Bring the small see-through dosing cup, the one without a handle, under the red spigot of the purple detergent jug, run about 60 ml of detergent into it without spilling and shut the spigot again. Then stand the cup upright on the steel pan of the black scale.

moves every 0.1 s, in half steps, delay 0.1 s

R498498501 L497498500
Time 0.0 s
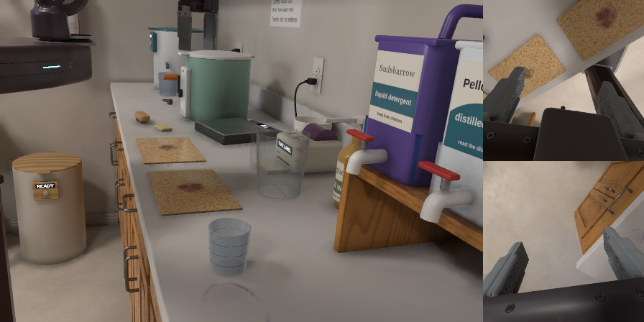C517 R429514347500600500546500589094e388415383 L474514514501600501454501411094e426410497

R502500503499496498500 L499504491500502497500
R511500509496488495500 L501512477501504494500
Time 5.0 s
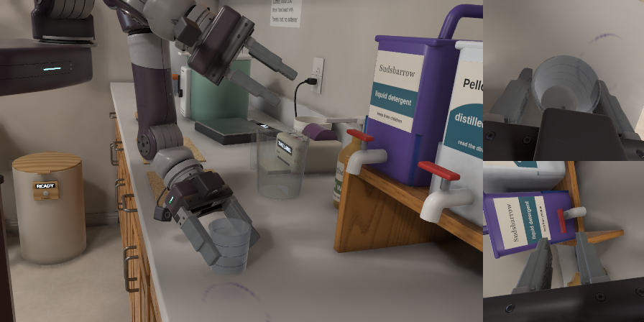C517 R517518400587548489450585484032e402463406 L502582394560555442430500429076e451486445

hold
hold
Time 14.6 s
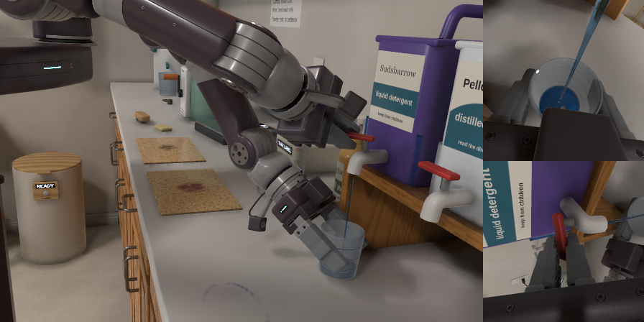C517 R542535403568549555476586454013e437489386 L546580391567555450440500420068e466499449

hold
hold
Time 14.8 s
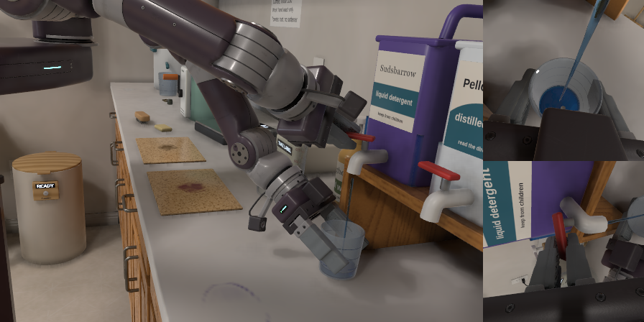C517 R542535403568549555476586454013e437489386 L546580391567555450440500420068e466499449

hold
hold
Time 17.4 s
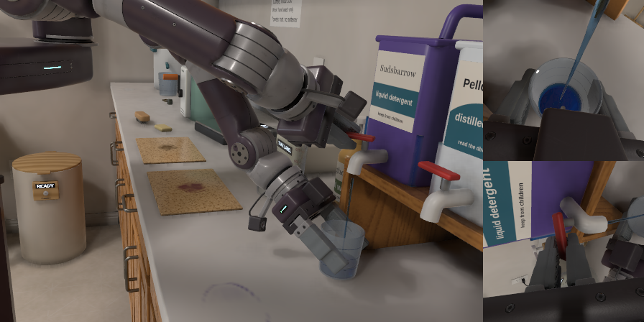C517 R542535403568548555476586454013e437489386 L546580391567555450440500420068e466499449

hold
hold
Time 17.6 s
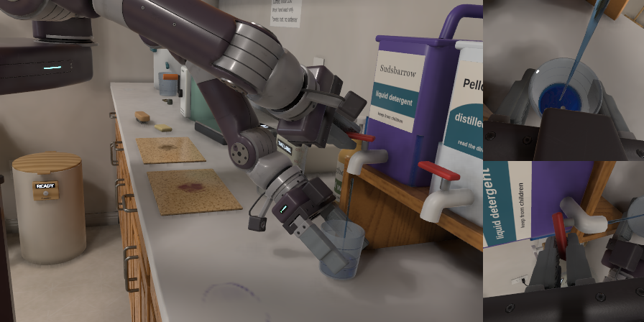C517 R542535403568548555476586454013e437489386 L546580391567555450440500420068e466499449

hold
hold
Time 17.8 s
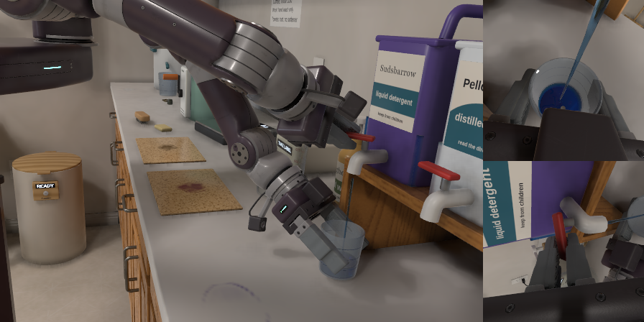C517 R542535403568548555476586454013e437489386 L546580391567555450440500420068e466499449

hold
hold
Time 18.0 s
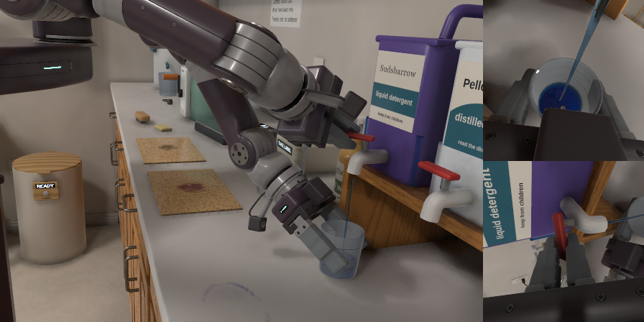C517 R542535403568548555476586454013e437489386 L546580391567555450440500420068e466499449

hold
hold
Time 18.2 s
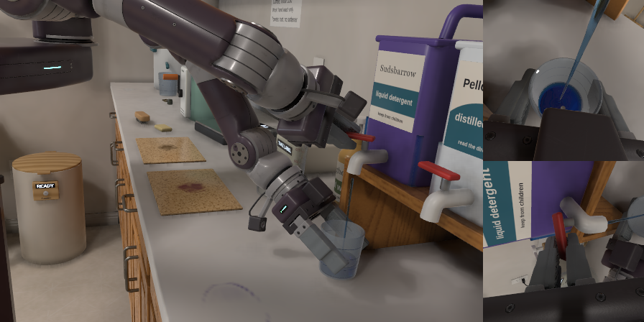C517 R542535403568548555476586454013e437489386 L546580391567555450440500420068e466499449

hold
hold
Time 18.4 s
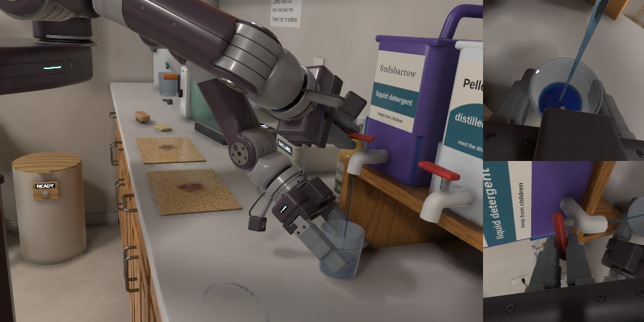C517 R542535403568548555476586454013e437489386 L546580391567555450440500420068e466499449

hold
hold
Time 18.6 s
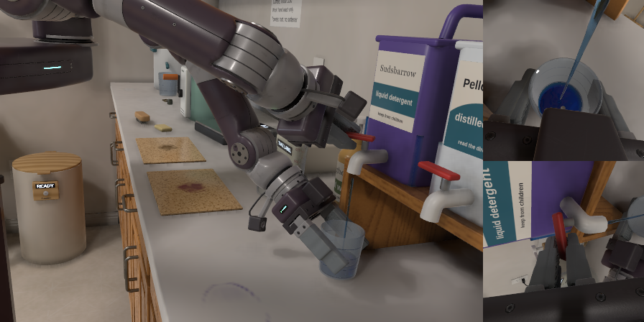C517 R542535403568548555476586454013e437489386 L546580391567555450440500420068e466499449

hold
hold
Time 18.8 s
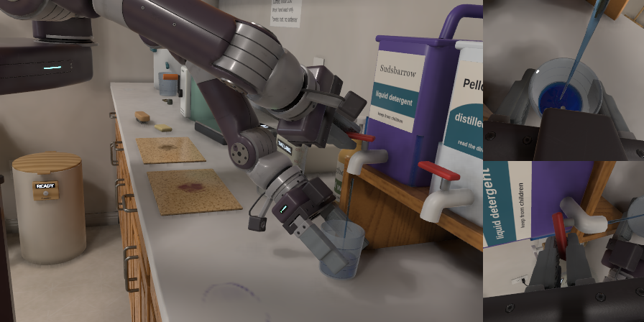C517 R542535403568548555476586454013e437489386 L546580391567555450440500420068e466499449

hold
hold
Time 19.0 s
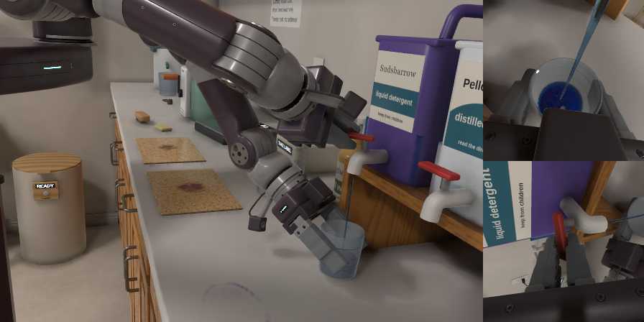C517 R542535403568548555476586454013e437489386 L546580391567555450440500420068e466499449

hold
hold
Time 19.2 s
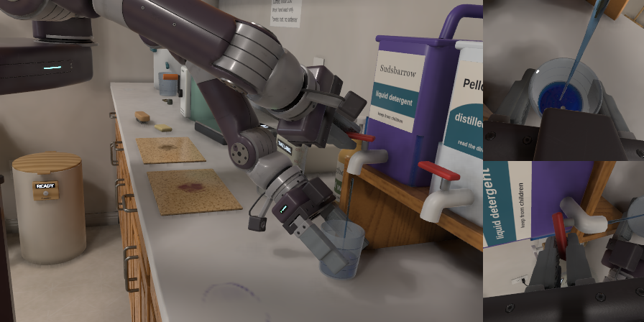C517 R542535403568548555476586454013e437489386 L546580391567555450440500420068e466499449

hold
hold
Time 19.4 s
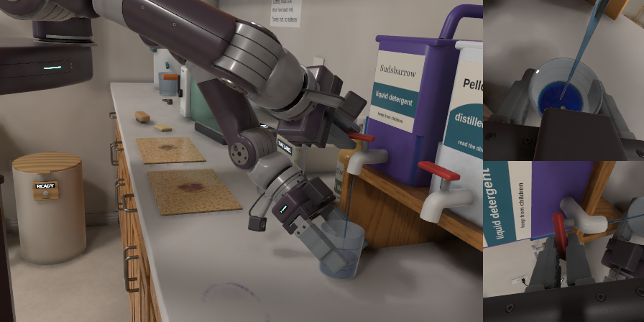C517 R542535403568548555476586454013e437489386 L546580391567555450440500420068e466499449

hold
hold
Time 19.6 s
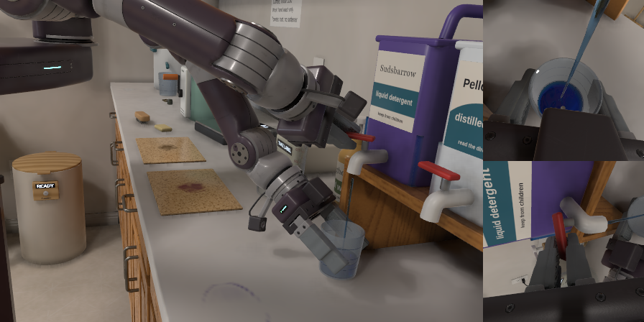C517 R542535403568548555476586454013e437489386 L546580391567555450440500420068e466499449

hold
hold
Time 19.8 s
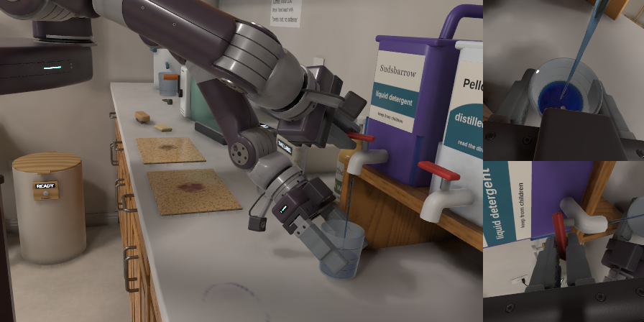C517 R542535403568548555476586454013e437489386 L546580391567555450440500420068e466499449

R497496500498502497500
R501496502498516497500
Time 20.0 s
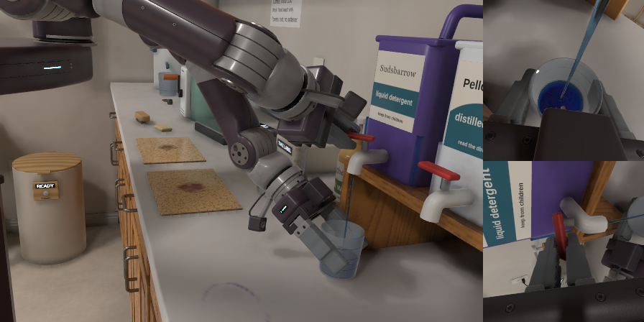C517 R542535403568548555476586454013e437489387 L546580391567555450440500420068e466499449

R502496503497530500500
R504496505496538501500
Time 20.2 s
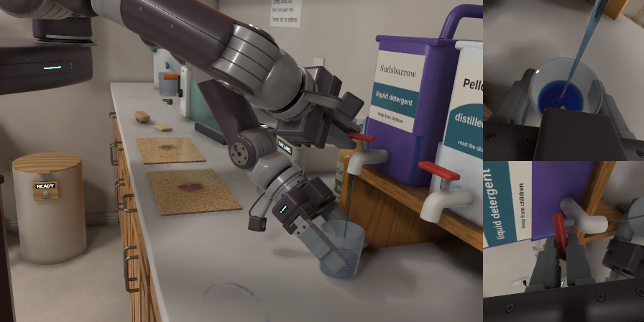C517 R543535403573547550474586456013e435485389 L546580391567555450440500420068e466499449

R505496506497538502500
R505496506498538501500
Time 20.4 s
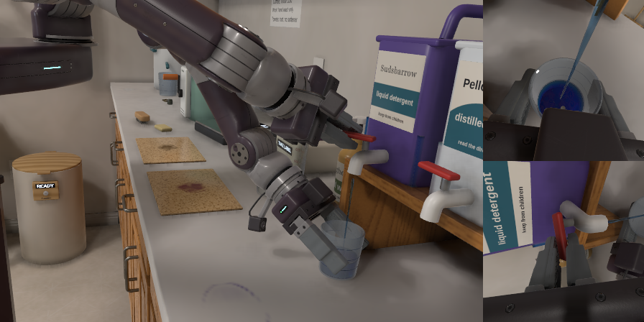C517 R543535403579548538467586460014e433482393 L546580391567555450440500420068e466499449

R504496505498538501500
R504496505498538501500
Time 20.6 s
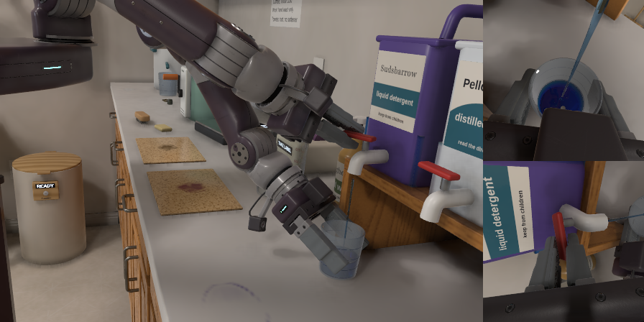C517 R544535404584548526462586465013e431481397 L546580391567555450440500420068e466499449

R504496505500536503500
R504496505501536502500
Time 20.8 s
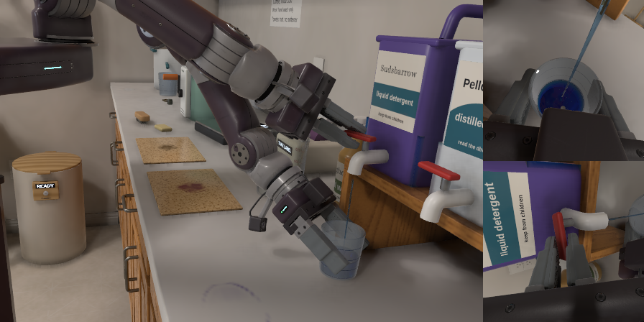C517 R545535404587548514457585470013e430481401 L546580391567555450440500420068e466499449

R505496504501538502500
R505496504501538502500
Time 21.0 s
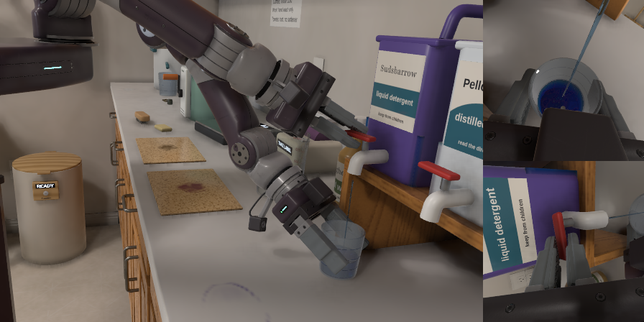C517 R546535404588548502454585476013e430482405 L546580391567555450440500420068e466499449

R504496502500534500519
R501496502502522499500
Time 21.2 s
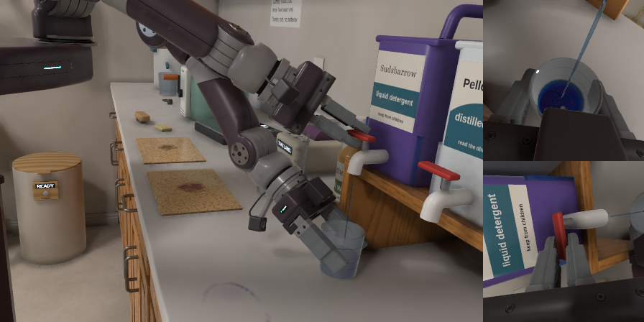C517 R547535404587548489451585483013e431484408 L546580391567555450440500420068e466499449

R498496501503508500500
R496498501
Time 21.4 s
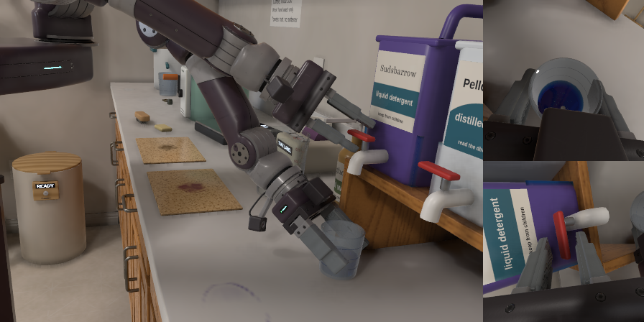C517 R547535404586548484450586486032e431484409 L546580391567555450440500420068e466499449

hold
hold
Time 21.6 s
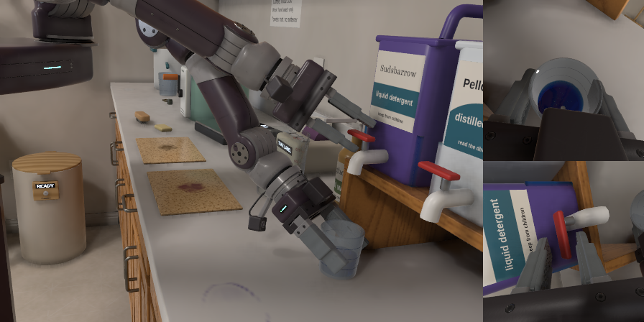C517 R547535404586548484450585487032e432483409 L546580391567555450440500420068e466499449

hold
R490492503500496500500
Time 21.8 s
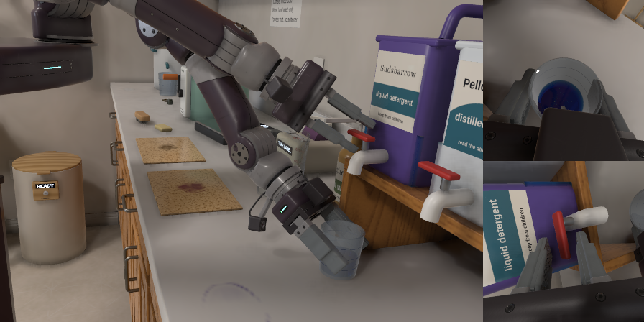C517 R547535404586548484450585487032e432483409 L546580391567555450440500420068e466499449

R481488504500492500500 L496496501
R468480503500488500500 L488494504
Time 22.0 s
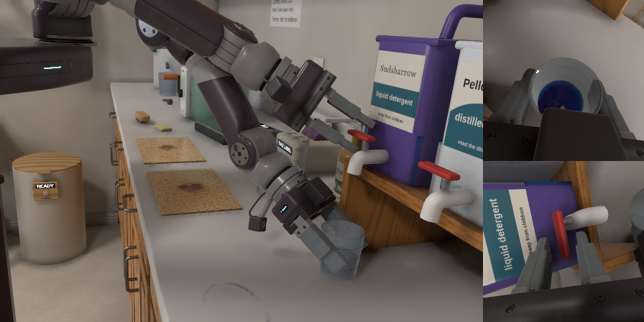C517 R546534405586549486450585486032e430482409 L546580391567555450440500420068e466499449

R453472499500484500500 L477492509
R441460486500484500500 L459488522
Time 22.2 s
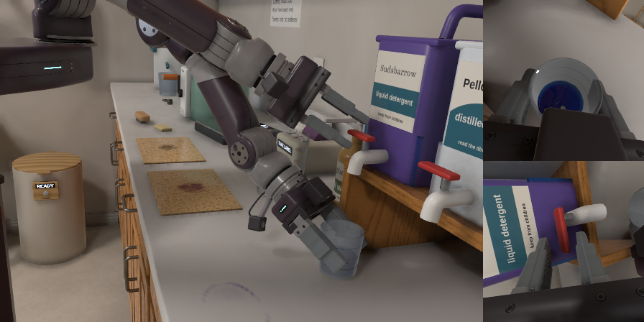C517 R544533405587549489450585484032e428481408 L545580391567555450440500420068e466499449

R433454469500488500500 L443486534
R432452457500490500500 L429484546
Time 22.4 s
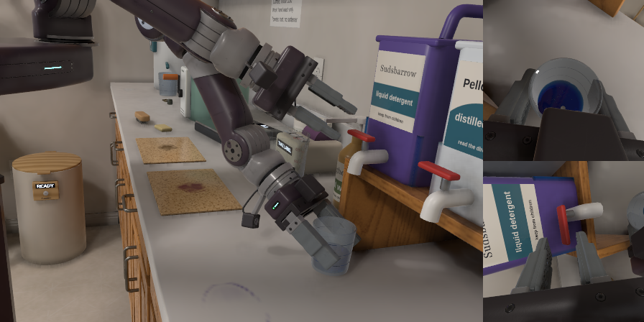C517 R538529404587548494451585481032e422477406 L541579393567555450440500420068e465495449

R438456456501492502500 L423484558500498500500
R455468466 L427486567500496500500
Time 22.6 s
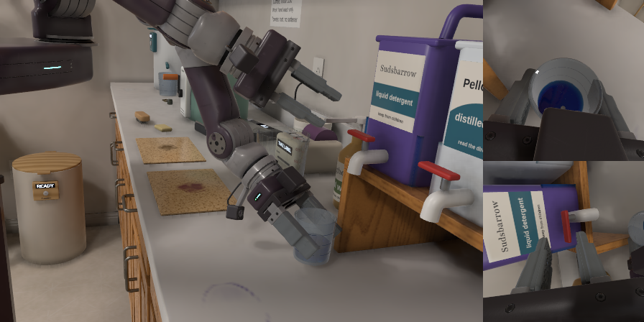C517 R531524399588548497453586479032e415472403 L534577398567554450440500420068e463488450

R471478477500498500500 L432490576500494500500
R486490488 L436492583500492500500
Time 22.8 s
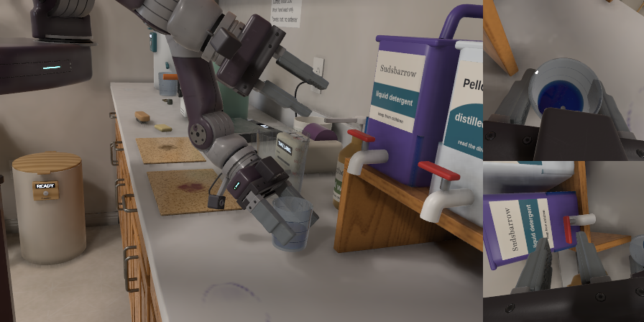C517 R526520395588548499453586479032e411467401 L526576405568554451441500419068e461483453

L439492586500490500500
L435492588500490500500
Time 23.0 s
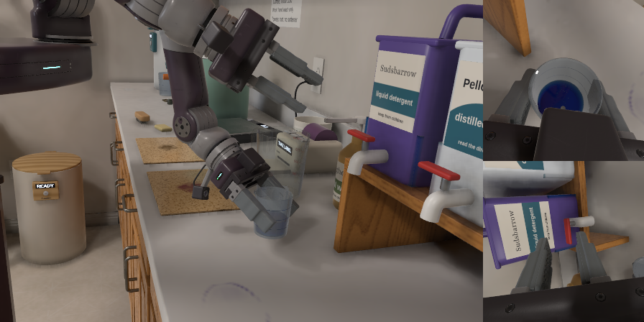C517 R525519394588548499453586478032e409466401 L519575414569554452443500418068e459479456

R496498501 L435490591500488500500
L439490593500486500500e481484538
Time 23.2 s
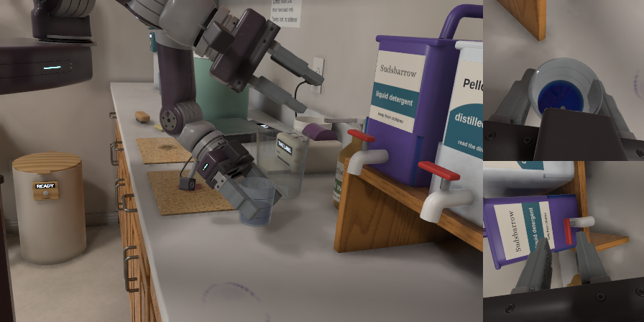C517 R525519394588548499453585478032e409466401 L513574423570555455446500416068e457475459

L446490593499484498500
L454492597500480497500
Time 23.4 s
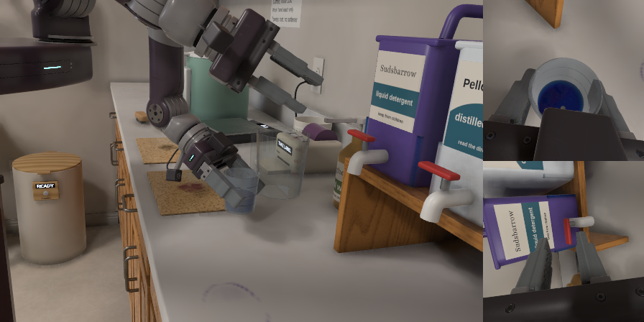C517 R525519394588548499453585478032e409466401 L506573433572555458450500413068e455473463

L462492601502478499500
L467490605500474500500
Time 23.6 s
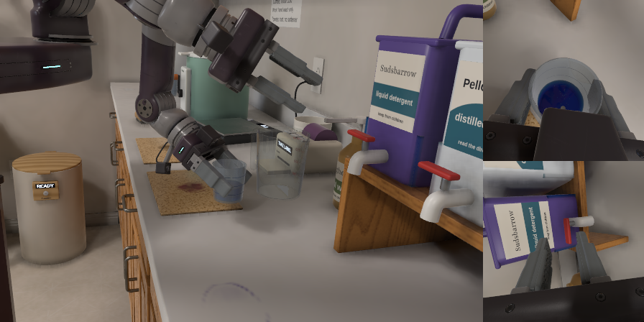C517 R524519394588548499453585478032e409466401 L500572447576554465458500409068e454471470

L469490608500470500500
Re502502499 L470490613500466500500e514498547
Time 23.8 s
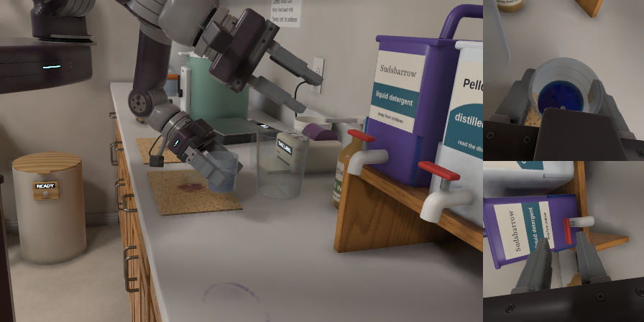C517 R525519394588548499453585478032e409466401 L497571458579555472467500406068e454470475

L470488613502466499500
L470490613502464499500
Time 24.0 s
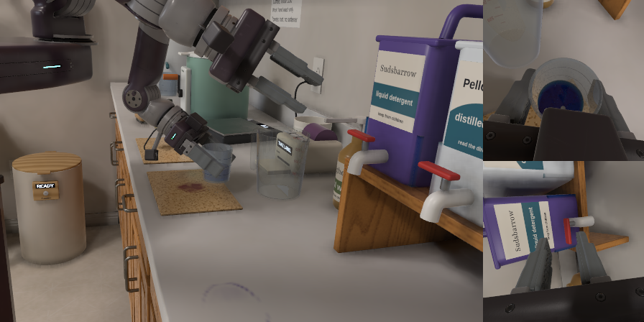C517 R525519394588548499453586478032e409466401 L494570470581555481478499402068e455470481

L471492610502464499500
L474490608500464500500
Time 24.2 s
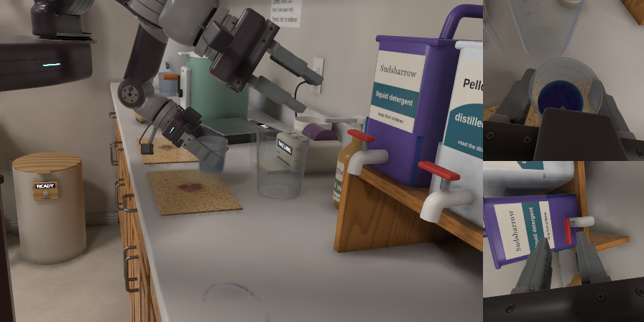C517 R525519394588548499453585478032e409466401 L492569479583555489487500401068e455470484

L477490608500462500500
L482488609502460499500
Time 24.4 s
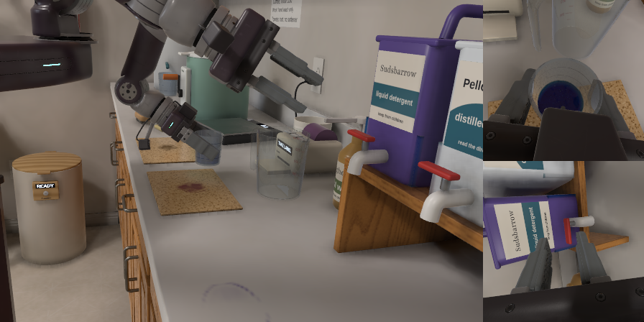C517 R525519394588548499453585478032e409466401 L490568491584555500500500400068e455469491

L486488614502460499500
L490490613502462499500
